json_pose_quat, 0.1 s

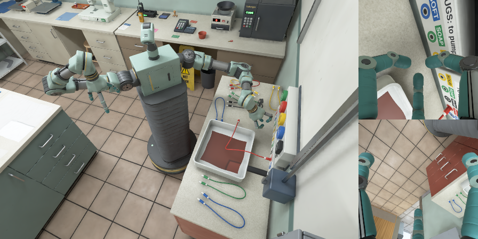R 218 -345 441, 0 0 -100, 57 82 0, 142, tips 0 -82 147, 71 41 147, -71 41 147. L 568 486 130, 37 51 -78, 41 67 63, 26, tips 0 21 133, 18 -10 133, -18 -10 133. Base. Camera 1023 -222 1132, -58 19 -79, 41 91 -8
{"right": {"position": [0.218, -0.345, 0.441], "rotation": [0.000, 0.300, 0.954, 0.002], "gripper": 0.142, "thumb": [0.000, -0.082, 0.147], "index": [0.071, 0.041, 0.147], "middle": [-0.071, 0.041, 0.147]}, "left": {"position": [0.568, 0.486, 0.130], "rotation": [0.113, 0.264, 0.905, 0.312], "gripper": 0.026, "thumb": [0.000, 0.021, 0.133], "index": [0.018, -0.010, 0.133], "middle": [-0.018, -0.010, 0.133]}, "base": [0.000, 0.000, 0.000]}

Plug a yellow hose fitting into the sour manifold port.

{"right": {"position": [0.218, -0.345, 0.440]}, "left": {"position": [0.514, 0.554, 0.125], "rotation": [0.084, 0.184, 0.933, 0.298], "index": [0.019, -0.011, 0.133], "middle": [-0.018, -0.010, 0.132]}}
